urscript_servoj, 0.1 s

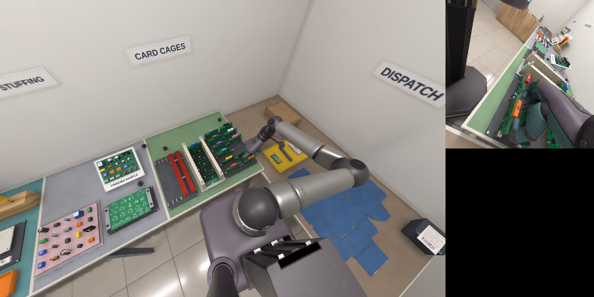R joints 91 92 77 101 -55 79 -96, 361 -174 78, 0 2 -100, -14 99 2, 29, tips 16 16 107, 16 78 107, 6 44 74, -10 40 66, -21 39 60. Torso joints 807. Base. Camera 7 127 824, 52 -19 -84, -34 -94 0
servoj([1.5865, 1.6013, 1.3518, 1.7604, -0.9664, 1.3790, -1.6698])
rq_move(177)
set_thumb([0.016, 0.016, 0.107])
set_index([0.016, 0.078, 0.107])
set_middle([0.006, 0.044, 0.074])
set_ring([-0.010, 0.040, 0.066])
set_little([-0.021, 0.039, 0.060])
set_torso([0.807])
set_base([0.000, 0.000, 0.0000])

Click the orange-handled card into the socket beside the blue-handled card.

servoj([1.5789, 1.6164, 1.3305, 1.7498, -0.9806, 1.3694, -1.6867])
rq_move(195)
set_thumb([0.017, 0.021, 0.107])
set_index([0.017, 0.073, 0.107])
set_middle([0.006, 0.043, 0.074])
set_ring([-0.010, 0.041, 0.066])
set_little([-0.021, 0.040, 0.059])
